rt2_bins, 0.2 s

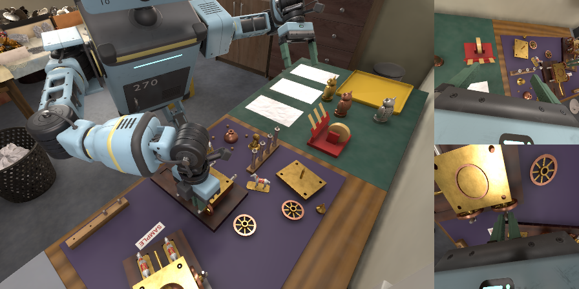R 617 -100 867, 1 -1 -100, 95 31 0, 9. L 440 390 1047, 64 -17 -75, -6 -98 18, 110. Base. Camera 929 -213 1399, -62 35 -70, 52 86 -3

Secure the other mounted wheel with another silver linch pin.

0 128 128 127 128 128 128 255 128 128 128 128 128 128 0 128 128 128
